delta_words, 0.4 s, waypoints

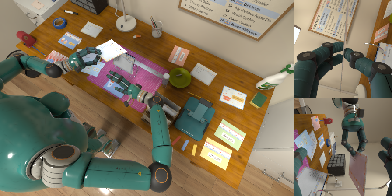R -172 644 320, -87 5 48, -2 -100 7, 119, tips 0 -69 146, 12 67 147, -12 67 147. L -260 615 473, 91 -2 42, 14 95 -27, 0, tips 0 8 145, 12 -5 146, -12 -5 146. Base. Camera 948, -1 94 35, 100 1 0

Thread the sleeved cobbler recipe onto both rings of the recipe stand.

R left 4 down 7 away 8 tipnear 2 cw 11 tipright 1 open 1t500500499i500499500m500500500 L right 28 up 12 away 46 tipnear 14 ccw 7 tipleft 17t500486493i500511495m500511495 B500500500
